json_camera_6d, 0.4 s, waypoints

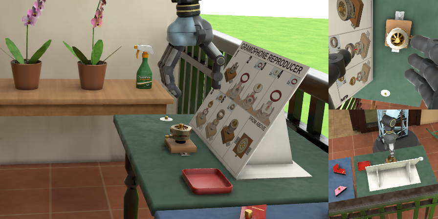R 73 -66 1313, 7 96 28, -98 13 -18, 89, tips 0 -63 176, 30 49 178, 0 49 178, -30 49 178. Camera 453, 5 -96 -26
{"arm": {"position": [0.073, -0.066, 1.313], "rotation": [0.209, 0.260, -0.943, -0.975, 0.127, -0.181], "gripper": 0.089, "thumb": [0.000, -0.063, 0.176], "index": [0.030, 0.049, 0.178], "middle": [0.000, 0.049, 0.178], "ring": [-0.030, 0.049, 0.178]}}

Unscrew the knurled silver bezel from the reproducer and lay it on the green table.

{"arm": {"position": [0.054, -0.015, 1.324], "rotation": [-0.233, 0.249, -0.940, -0.971, -0.106, 0.212], "gripper": 0.069, "thumb": [0.000, -0.047, 0.176], "index": [0.030, 0.045, 0.178], "middle": [0.000, 0.044, 0.178], "ring": [-0.030, 0.044, 0.178]}}
